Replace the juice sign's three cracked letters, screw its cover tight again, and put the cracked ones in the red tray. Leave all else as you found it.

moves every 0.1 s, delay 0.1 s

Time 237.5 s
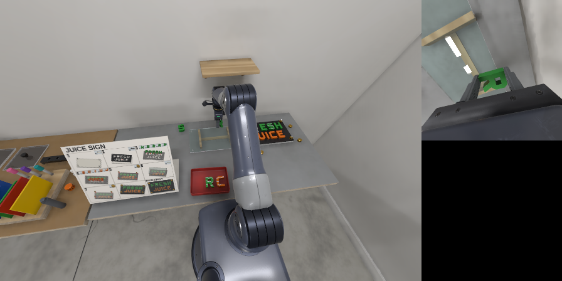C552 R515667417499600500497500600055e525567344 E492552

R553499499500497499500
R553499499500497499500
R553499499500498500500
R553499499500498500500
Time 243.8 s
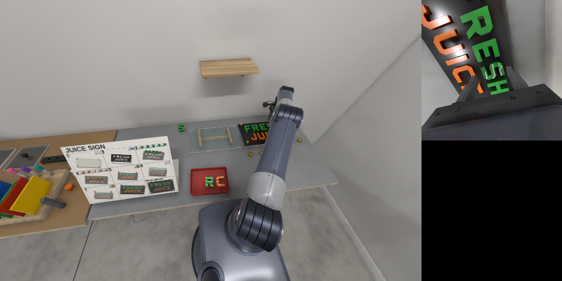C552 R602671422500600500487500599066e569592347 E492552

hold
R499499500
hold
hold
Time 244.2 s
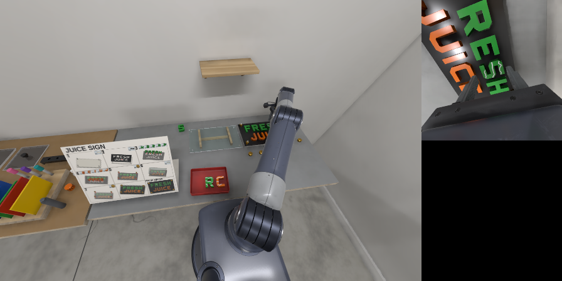C552 R603672422500600500487500599066e570592347 E492552

hold
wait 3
R500504499500499500500
R499509499
R499512499
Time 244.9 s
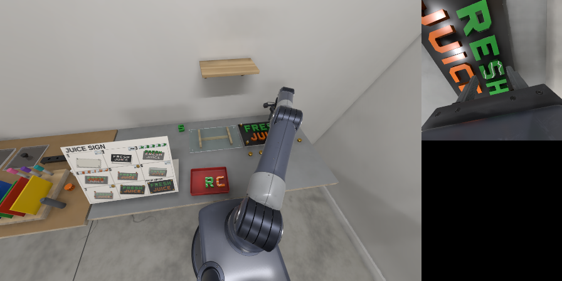C552 R603673422500600500486500599066e570594347 E492552

R499511500
R500510499
R500508499
R500504499
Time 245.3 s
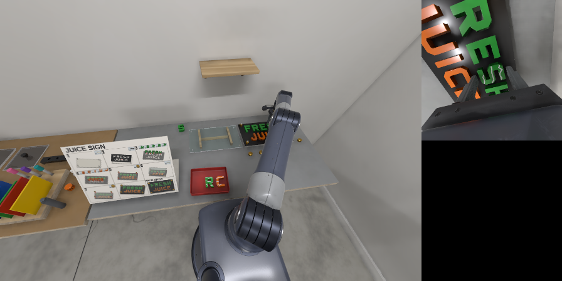C552 R603678422500600500486500599066e570596348 E492552

hold
hold
R500499499500500500485
hold
hold
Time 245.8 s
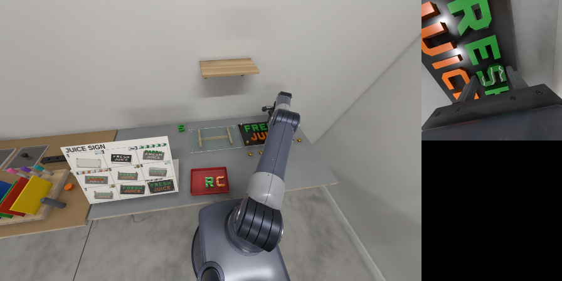C552 R603679422500600500486500599060e570597348 E492552

hold
R499499499
R499499499500500500493
R499499499500500500504
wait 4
R500495499
R500489499
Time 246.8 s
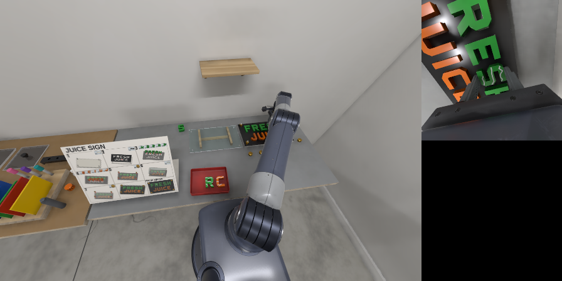C552 R603679422500600500486500599055e570596348 E492552

R500482499501497500500
R499478498500494500500
R494477494500490500500
R488478490500485500500
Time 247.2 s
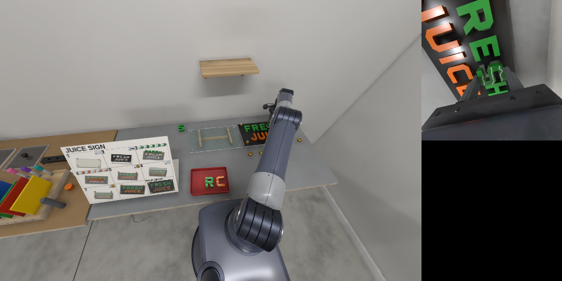C552 R602672422500600500480500598055e569589346 E492552

R482485484500483500500
R478493481500483500500
R477497480500483500500
R477498480499483500500
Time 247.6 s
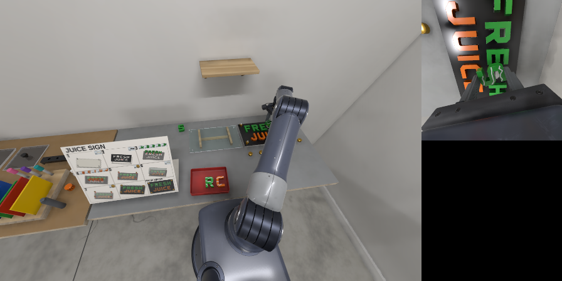C552 R594667415500600500456500590055e564574342 E492552

R477499480499483500500
R477499480500483500500
R477498479500483500500
R477498479500483500500
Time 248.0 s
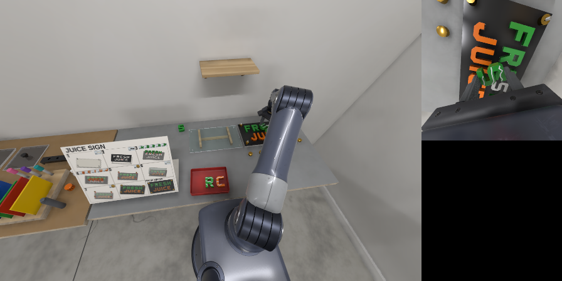C552 R584667407500600500434500575055e559564338 E492552

R477499480500483500500
R477499480500483501500
R477499480500483501500
R477499480500483500500
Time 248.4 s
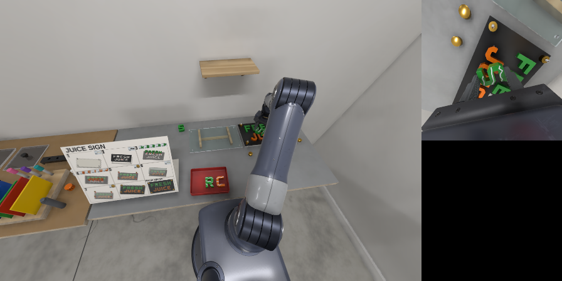C552 R574666398500600500417500555055e554556333 E492552

R477499480500483500500
R478499480499483500500
R478499480499483500500
R477499480500483500500
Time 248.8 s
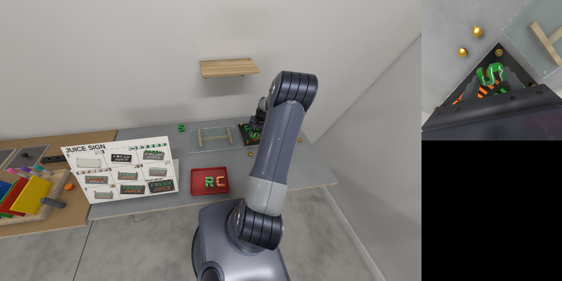C552 R564666390500600500405500532055e549550329 E492552

R477499480500483500500
R477499480500483500500
R478499480500483500500
R478499480500483501500
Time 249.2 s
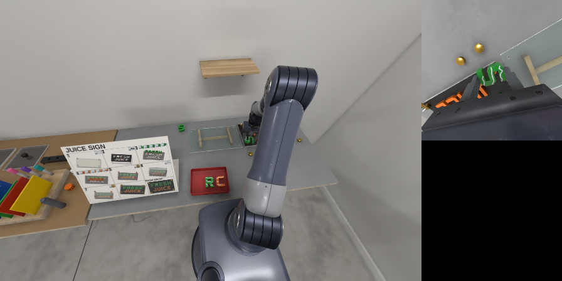C552 R554666381501600500400500506055e543545324 E492552

R477499480500484501500
R477499480500484500500
R477499480499483500500
R477499480499483500500
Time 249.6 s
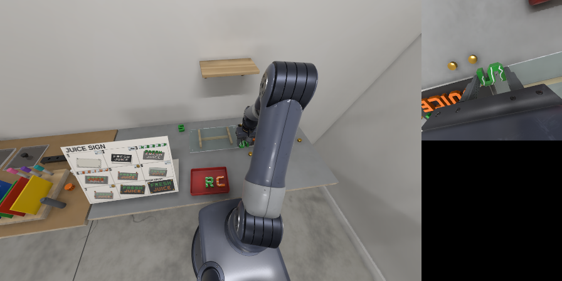C552 R544666372500600500402500480055e538541320 E492552

R478499480500483500500
R478500480500483500500
R478500480500483501500
R478499480500483501500
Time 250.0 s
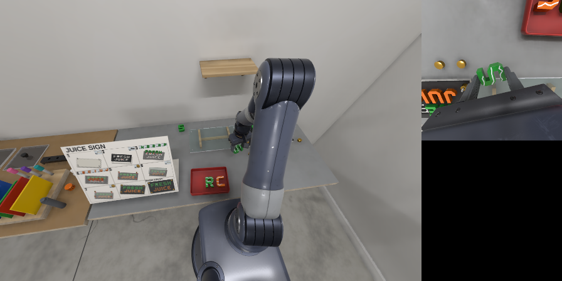C552 R534666364500600500410500456055e533538316 E492552

R477499480500483500500
R477499481500483500500
R478499481500483500500
R478500480500483500500
